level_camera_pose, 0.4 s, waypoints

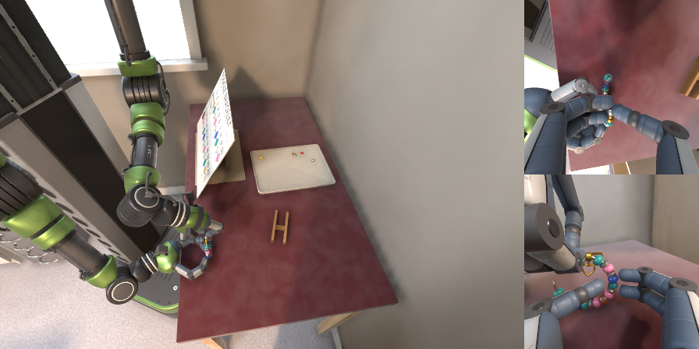R -137 694 270, 100 3 6, 6 4 -100, 17, tips 0 -17 129, 12 17 131, -12 17 130. L -143 656 310, 17 98 9, 98 -18 10, 0, tips 0 9 129, 12 -6 129, -12 -10 131. Base. Camera 732, 2 77 64, 100 -2 0
R466673317600503506506504400017t500500500i500500500m500500500 L464664327517598509598482510000t500500500i500500500m500500500 B500500500

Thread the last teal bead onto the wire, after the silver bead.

R466673317600503506506504400018m500501500 Lt500499500m500506496
